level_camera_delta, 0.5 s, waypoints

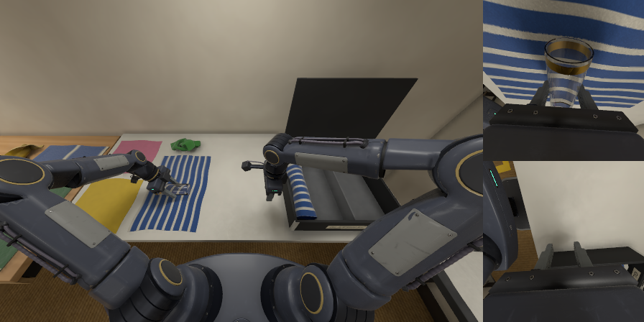R 101 526 306, 0 100 0, 0 0 100, 41. L -309 653 392, 42 91 0, 0 0 100, 53. Base. Head 0 49. Camera 687, 0 75 66, 100 0 0

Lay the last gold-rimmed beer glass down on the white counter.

L500511500500499500498 B500500500 E499500
